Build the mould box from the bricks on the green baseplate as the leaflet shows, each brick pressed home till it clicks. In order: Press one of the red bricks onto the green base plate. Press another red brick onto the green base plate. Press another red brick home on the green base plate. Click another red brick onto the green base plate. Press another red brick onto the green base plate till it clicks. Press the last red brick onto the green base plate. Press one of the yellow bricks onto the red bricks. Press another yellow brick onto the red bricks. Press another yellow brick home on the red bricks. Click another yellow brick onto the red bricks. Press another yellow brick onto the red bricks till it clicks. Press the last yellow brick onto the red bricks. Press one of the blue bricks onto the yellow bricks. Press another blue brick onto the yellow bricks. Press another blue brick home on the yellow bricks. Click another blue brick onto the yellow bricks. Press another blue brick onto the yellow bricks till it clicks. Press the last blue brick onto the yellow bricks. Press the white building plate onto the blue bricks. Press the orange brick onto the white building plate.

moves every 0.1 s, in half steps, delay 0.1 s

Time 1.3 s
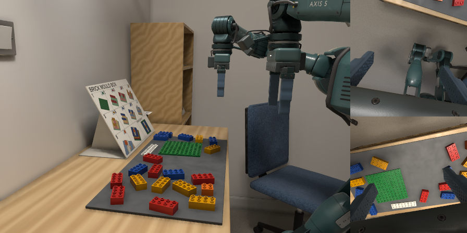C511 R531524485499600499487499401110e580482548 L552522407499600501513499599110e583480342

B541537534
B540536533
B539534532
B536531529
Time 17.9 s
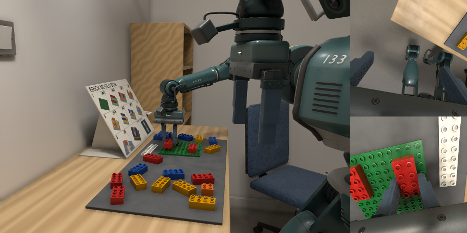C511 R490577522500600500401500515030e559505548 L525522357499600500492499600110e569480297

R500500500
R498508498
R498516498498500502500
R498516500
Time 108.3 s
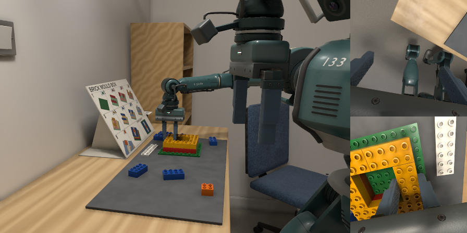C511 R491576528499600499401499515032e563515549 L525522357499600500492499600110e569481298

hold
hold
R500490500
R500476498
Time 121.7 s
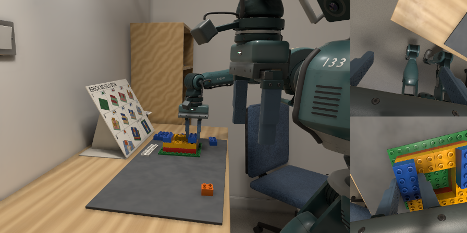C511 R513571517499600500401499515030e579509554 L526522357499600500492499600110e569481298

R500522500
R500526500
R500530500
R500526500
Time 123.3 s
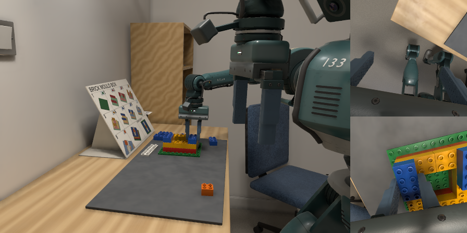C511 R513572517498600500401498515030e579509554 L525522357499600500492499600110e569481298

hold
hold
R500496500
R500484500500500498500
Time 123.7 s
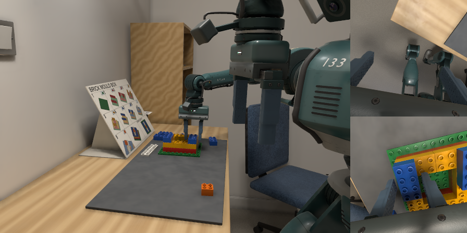C511 R513572517498600500401498515042e579509554 L525522357499600500492499600110e569481298

R505470507499500496500
R519458525500496498500
R535462547500494500500
R550488566500494500500
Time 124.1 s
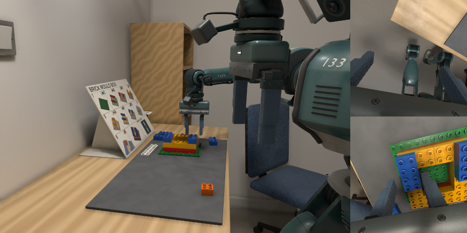C511 R515566519500600500401500514042e582507554 L525522357499600500492499600110e569481298

R558516575498492500500
R560530579498492498500
R558536577500492498500
R553544568500492500500e551480489
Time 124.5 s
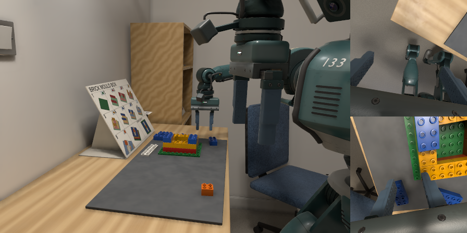C511 R527567535500600500400500508042e599498554 L526522357499600501492499600110e569481298

R543544558500494500500
R529536538500496500500
R516524520502498500500
hold
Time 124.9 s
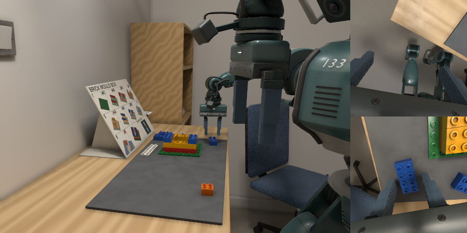C511 R536576548500600499400500504042e607495552 L526522357499600501492499600110e569481298

R500502502
hold
hold
R500508498
R500516498
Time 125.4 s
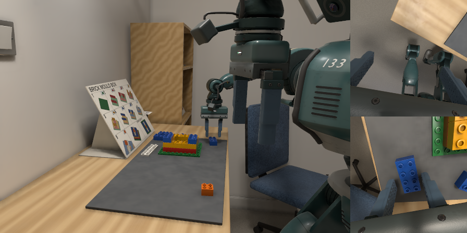C511 R537577549500600500400500503042e607494552 L525522357499600500492499600110e569481298

R498520500
R500520500
R500516500
R500510500
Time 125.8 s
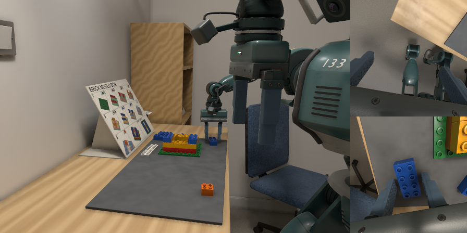C511 R537582549500600500400500503042e605495553 L525522357499600500492499600110e569481298

hold
hold
R500500500500500500460
R500500500500500500460
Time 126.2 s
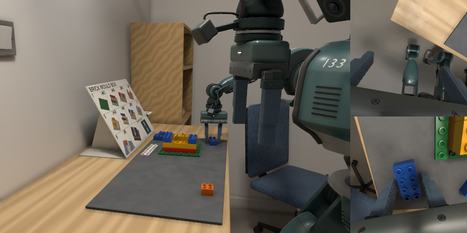C511 R537583549500600500400500503042e605495553 L525522357499600500492499600110e569481298

R500500500500500500460
hold
R500498500
R498488500
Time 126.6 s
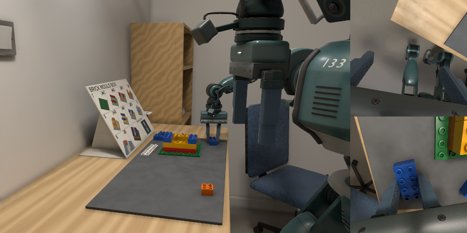C511 R537583549500600500400500503030e605495553 L525522357499600500492499600110e569481298

R495472497500502500500
R483450487500506500500
R470436477500508500500
R453438464500508500500
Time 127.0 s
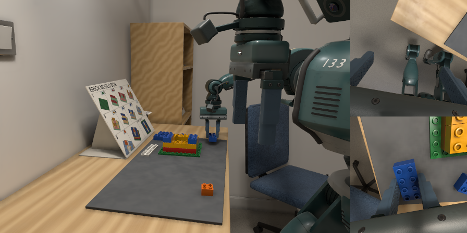C511 R535576547500600500400500505030e605495552 L526522357499600500492499600110e569481298

R439446454500508500500
R433462451500510500500
R435478453500508500500
R453494466500506500500
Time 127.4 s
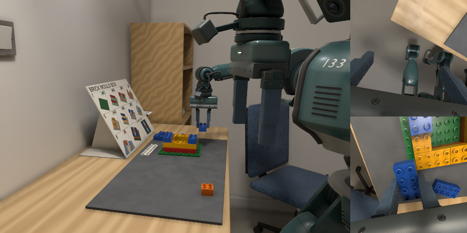C511 R523564538500600500401500512030e596500554 L525522357499600500492499600110e569481298

R472504477
R488504490
R496502499
hold
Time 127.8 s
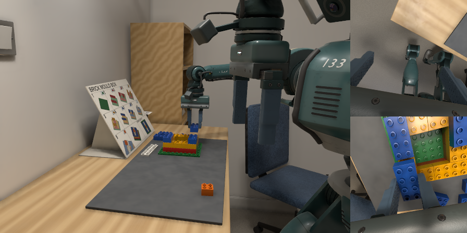C511 R516564532500600500401500515030e587504555 L525522357499600500492499600110e569481298

hold
R500506502498500502500
R501512504
R500518502
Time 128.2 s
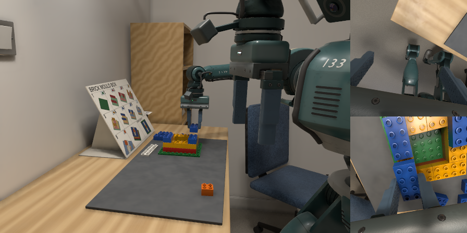C511 R516564533499600500401499515030e588504555 L525522357499600500492499600110e569481298

R500522500
R500520498
R499516496
R500514498
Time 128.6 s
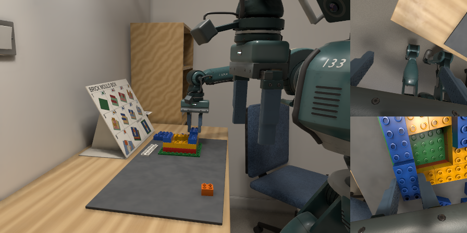C511 R516569533499600499401499515030e588504555 L525522357499600500492499600110e569481298

R500512500
R500514500
R498520500
R498524500
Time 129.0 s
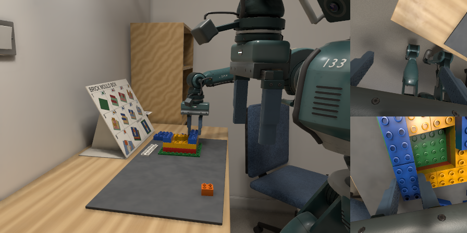C511 R516571533499600500401499515030e587504555 L526522357499600501492499600110e569481298

R498528500
R498526500
R498528500
R498518500
R498508500
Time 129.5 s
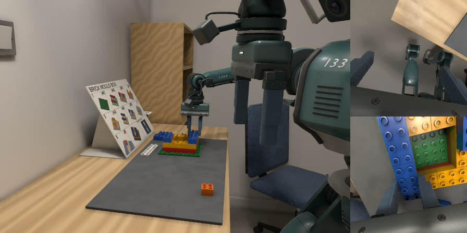C511 R516571533499600500401499515030e587505555 L526522357499600501492499600110e569481298

R498504500
hold
hold
hold
R500500500500500500500
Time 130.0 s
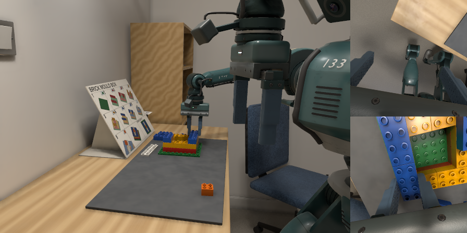C511 R516571533499600500401499515030e587505555 L526522357499600501492499600110e569481298

hold
hold
hold
R500500500500500500512
hold
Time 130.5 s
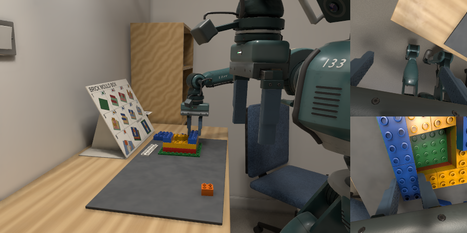C511 R516571533499600500401499515030e587504555 L525522357499600500492499600110e569481298

hold
hold
R500496500
R500486500
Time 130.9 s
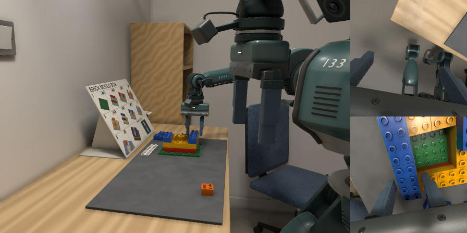C511 R516571532499600500401499515042e587504555 L525522357499600500492499600110e569481298

R499472504500492498500
R494462513500474498500
R491466528500458500500
R488486547500448500500
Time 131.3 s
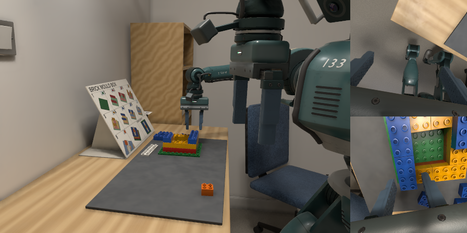C511 R515565535500600500400500501042e587504555 L525522357499600500492499600110e569481298

R486508559500444500500
R484524562500444500500
R484532560500444500500
R486536557500444500500
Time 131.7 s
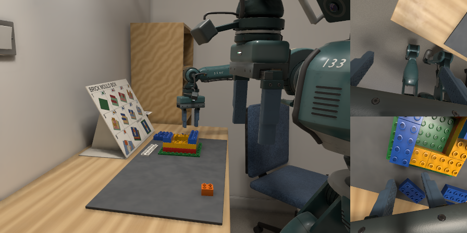C511 R512567547500600500408500460042e586505555 L525522357499600501492499600110e569481298

R487538555500444500500
R486536549500448500500
R489530541500458500500
R493522528500470500500
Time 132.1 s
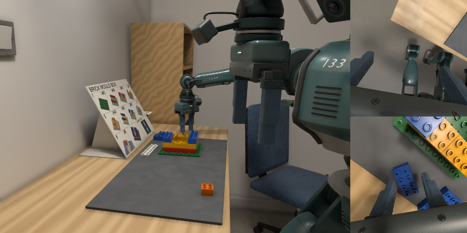C511 R508575559500600499431500427042e583507555 L525522357499600501492499600110e569481298

R497512515500482502500
hold
R500500502
hold
hold
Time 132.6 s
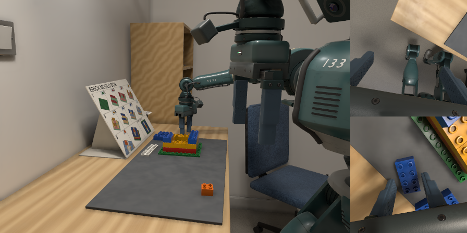C511 R508577562500600500440499420042e581508554 L525522357499600501492499600110e569481298

R500508500
R500516500
R500520500
R500520500
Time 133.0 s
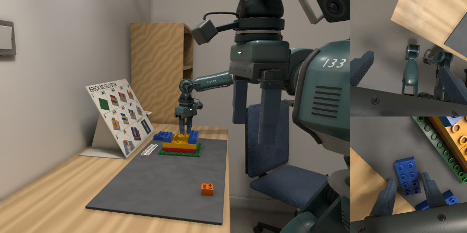C511 R508580562500600500440499420042e581509554 L525522357499600500492499600110e569481298

R500516500
R498508500500500500460
R500502500500500500460
R500500500500500500460
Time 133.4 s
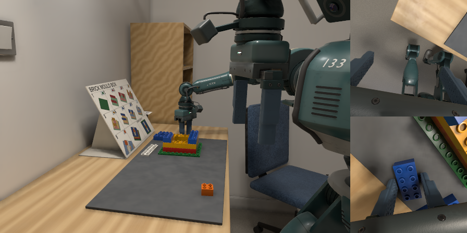C511 R508582562500600500440500420035e580509554 L525522357499600500492499600110e569481298

hold
R500498500
R500486500
R498470498502504500500
